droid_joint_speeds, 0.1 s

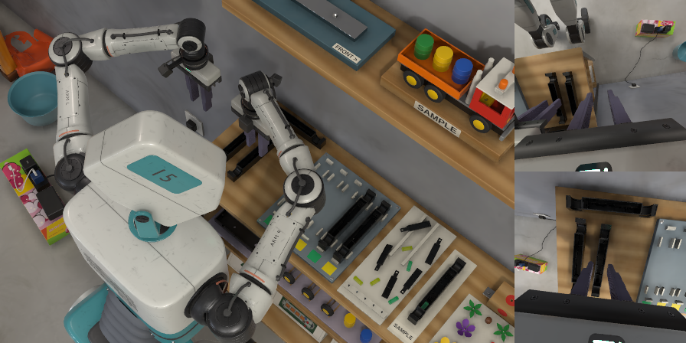R joints 97 -11 -93 59 98 -90 70, 473 108 54, 0 0 -100, -1 -100 0, 34. L joints 106 56 -89 104 103 -102 50, 439 276 131, 0 0 -100, -2 100 0, 36. Torso joints 246. Base. Camera -254 -656 1734, 35 37 -86, 70 -71 -2

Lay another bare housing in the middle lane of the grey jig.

[0.00, 0.00, 0.00, 0.00, 0.00, 0.00, 0.00, 0.73, 0.00, 0.00, 0.00, 0.00, 0.00, 0.00, 0.00, 0.72, 0.000, 0.000, 0.000, 0.00]
